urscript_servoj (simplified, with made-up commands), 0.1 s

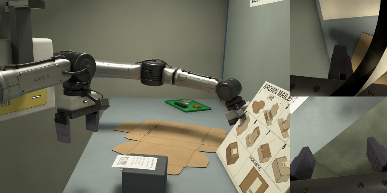R joints 94 33 -83 115 96 -96 83, 439 -92 981, 0 0 -100, 0 -100 0, 94. L joints 87 39 -94 45 83 -57 -71, 755 463 884, 47 9 -88, -87 -16 -48, 0. Torso joints 231. Base. Camera 987 -654 1253, -51 83 -22, 85 53 2
right: servoj([1.6352, 0.5681, -1.4569, 2.0155, 1.6840, -1.6811, 1.4572])
right: rq_move(0)
left: servoj([1.5119, 0.6854, -1.6363, 0.7804, 1.4557, -0.9928, -1.2410])
left: rq_move(255)
set_torso([0.231])
set_base([0.000, 0.000, 0.0000])

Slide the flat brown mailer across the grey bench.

left: servoj([1.4894, 0.6698, -1.6305, 0.7527, 1.4564, -0.9747, -1.2511])
left: rq_move(254)
set_base([0.000, 0.000, 0.0003])
